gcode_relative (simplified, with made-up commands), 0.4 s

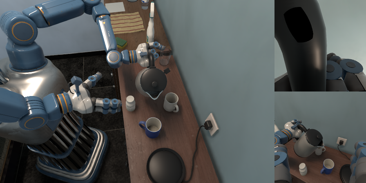R 473 -14 412, 68 69 -23, 71 -70 0, 115, tips 0 -72 116, 15 70 117, -15 70 117. L 610 318 311, 92 39 6, -35 73 59, 0, tips 0 20 119, 16 11 59, -15 9 58. Camera 660 -314 899, -14 55 -82, 97 25 0

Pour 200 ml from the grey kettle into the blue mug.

T2 G91 G1 X1.0 Y-2.9 Z0.0 A1.0 B0.3 C0.0 S12.5
